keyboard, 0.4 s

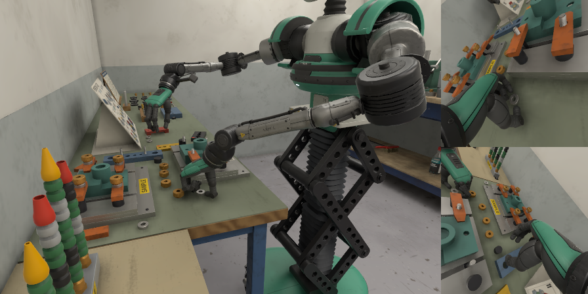R -218 250 934, -3 100 -5, -51 -6 -86, 38, tips 15 20 124, 24 73 125, 6 74 125, -10 40 66, -22 39 60. L -63 385 677, -1 100 0, 86 1 -51, 21, tips 16 -22 107, 17 -72 107, 6 -44 75, -10 -41 66, -21 -39 59. Base. Camera 381, 0 33 94, 100 1 0

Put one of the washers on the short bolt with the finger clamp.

L> d1 f2 s1 x7 thumb 1 -5 0 index 0 4 1
